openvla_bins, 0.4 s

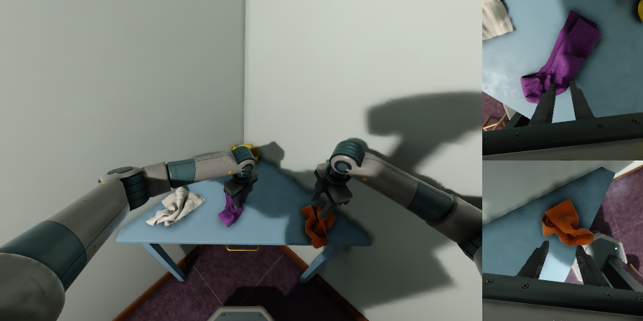R 275 162 728, 0 66 75, 21 74 -65, 58. L -5 175 851, -4 68 73, 74 -47 49, 30. Base. Head 0 49. Camera 1598, 0 -66 -75

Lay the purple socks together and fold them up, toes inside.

128 128 128 128 128 128 115 131 112 116 133 117 108 75 128 128 128 128 128
